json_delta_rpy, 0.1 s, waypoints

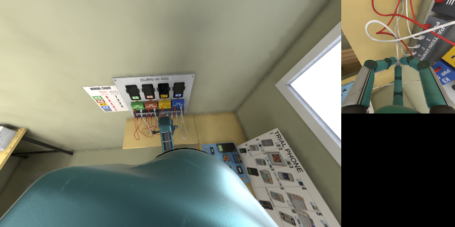R 440 158 148, 63 -2 -77, 77 -1 63, 13, tips 0 -14 152, 12 7 152, -14 8 152. Base. Head 22 57. Camera 95 26 909, 50 20 -84, 37 -93 0

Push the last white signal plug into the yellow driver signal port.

{"arm": {"position": {"x": 16.1, "y": 16.0, "z": 18.9}, "rotation": {"roll": -13.2, "pitch": -5.9, "yaw": 23.2}, "grip": 0.00, "thumb": {"thumb_x": 0.0, "thumb_y": 10.3, "thumb_z": -4.6}, "index": {"index_x": -13.9, "index_y": -7.9, "index_z": -7.9}, "middle": {"middle_x": 10.9, "middle_y": -6.9, "middle_z": -6.1}}, "head": {"pan": -1.0, "tilt": 0.0}}
